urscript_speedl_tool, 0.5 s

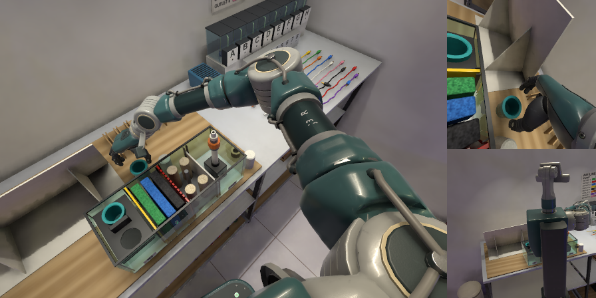R -285 600 380, 0 100 0, -100 0 -3, 72, tips 15 3 124, 23 91 125, 6 90 125, -10 40 66, -21 39 60. Base. Head -28 54. Camera 711, 0 82 58, 100 0 0

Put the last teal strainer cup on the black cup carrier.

speedl(in_tool([0.000, -0.001, 0.009, 0.00, 0.00, -0.01]), a=5)
rq_move(64)
set_thumb([0.000, 0.000, 0.000])
set_index([0.000, 0.000, 0.000])
set_middle([0.000, 0.000, 0.000])
set_ring([0.000, 0.000, 0.000])
set_little([0.000, 0.000, 0.000])
set_base([0.000, 0.000, 0.000])
set_head([0.00, 0.00])
